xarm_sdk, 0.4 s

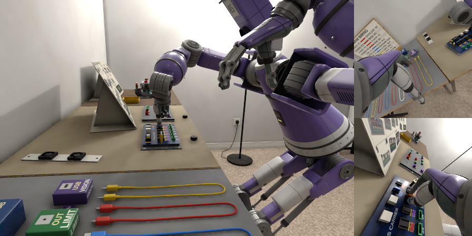R 530 -63 43, -1 -12 -99, -11 -99 12, 6, tips 15 31 125, 16 62 125, 6 44 74, -10 40 66. L 348 367 259, 0 0 -100, -100 0 0, 96, tips 15 12 123, 21 -106 124, 4 -106 125, -13 -107 122. Base. Camera 567 865 317, -11 -96 -26, -99 11 1
right.set_servo_cartesian([530.0, -62.9, 42.7, 173.2, -0.3, -6.5])
right.set_gripper_position(57)
right.move_thumb(15.1, 31.4, 124.6)
right.move_index(15.6, 61.8, 125.4)
right.move_middle(6.4, 43.8, 74.5)
right.move_ring(-10.1, 40.4, 66.4)
left.set_servo_cartesian([348.3, 367.4, 259.2, 179.9, 0.1, -90.1])
left.set_gripper_position(850)
left.move_thumb(15.1, 12.3, 123.0)
left.move_index(21.1, -105.7, 124.2)
left.move_middle(3.9, -106.4, 125.1)
left.move_ring(-12.5, -106.9, 121.5)
base.move(0.0, 0.0, 0.0)

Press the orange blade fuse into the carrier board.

right.set_servo_cartesian([530.0, -62.9, 40.3, 173.2, -0.3, -6.5])
right.set_gripper_position(0)
right.move_thumb(15.1, 34.0, 124.5)
right.move_index(16.7, 53.0, 125.8)
right.move_middle(6.5, 43.8, 74.4)
right.move_ring(-10.2, 40.4, 66.7)
left.set_servo_cartesian([348.5, 367.2, 259.2, 179.9, 0.1, -90.1])
left.move_thumb(15.1, 12.0, 123.1)
left.move_middle(4.0, -106.5, 125.0)
base.move(0.0, -0.2, 0.0)
